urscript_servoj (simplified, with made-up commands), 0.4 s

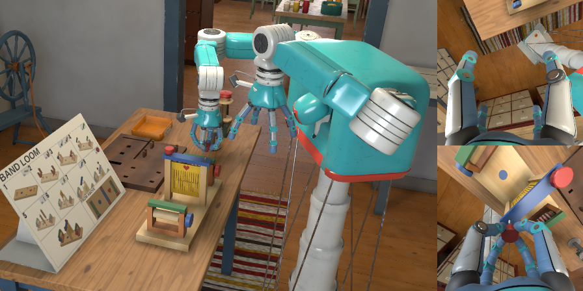R joints 84 33 -75 101 88 -88 -158, 405 -59 236, 1 0 -100, -48 -88 0, 20, tips 0 -16 121, 17 0 121, 0 17 121, -16 0 121. L joints 93 77 -60 118 -63 102 -23, 348 269 433, 0 0 -100, 0 -100 0, 126, tips 0 73 123, 73 0 123, 0 -73 123, -73 0 123. Torso joints 553. Base. Camera 695 1226 915, -22 -86 -46, -97 22 6
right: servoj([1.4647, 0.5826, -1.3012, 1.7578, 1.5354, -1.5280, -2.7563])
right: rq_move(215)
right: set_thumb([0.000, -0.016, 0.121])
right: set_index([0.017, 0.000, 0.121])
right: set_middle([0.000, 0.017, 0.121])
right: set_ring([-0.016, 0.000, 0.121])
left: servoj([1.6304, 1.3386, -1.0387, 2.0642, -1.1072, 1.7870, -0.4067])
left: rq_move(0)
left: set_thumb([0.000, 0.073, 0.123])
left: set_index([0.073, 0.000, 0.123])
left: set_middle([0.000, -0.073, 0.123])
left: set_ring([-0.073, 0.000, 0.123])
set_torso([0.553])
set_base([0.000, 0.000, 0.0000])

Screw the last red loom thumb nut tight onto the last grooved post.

right: servoj([1.4612, 0.5833, -1.3034, 1.7591, 1.5320, -1.5258, -2.7556])
right: rq_move(246)
right: set_thumb([0.000, 0.011, 0.101])
right: set_index([-0.021, 0.000, 0.088])
right: set_middle([0.000, -0.021, 0.089])
right: set_ring([0.021, 0.000, 0.089])
set_base([0.000, 0.000, 0.0002])
